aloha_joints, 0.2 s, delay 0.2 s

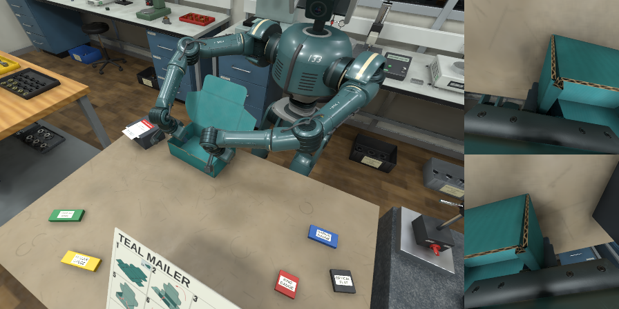R joints 90 32 -120 65 -68 88 17, 477 -277 24, -43 -7 -90, 19 -98 -1, 9. L joints 79 -1 -98 57 -71 87 66, 431 -54 33, -43 -8 -90, 18 -98 0, 15. Torso joints 435. Base. Camera 857 372 719, -50 -46 -74, -70 72 3
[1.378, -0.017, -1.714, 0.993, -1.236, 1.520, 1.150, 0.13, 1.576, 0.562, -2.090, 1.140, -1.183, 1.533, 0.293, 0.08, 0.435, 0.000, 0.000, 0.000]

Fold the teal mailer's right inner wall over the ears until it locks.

[1.383, -0.020, -1.721, 0.992, -1.239, 1.533, 1.152, 0.09, 1.576, 0.558, -2.093, 1.134, -1.184, 1.540, 0.296, 0.00, 0.435, 0.000, 0.000, 0.000]
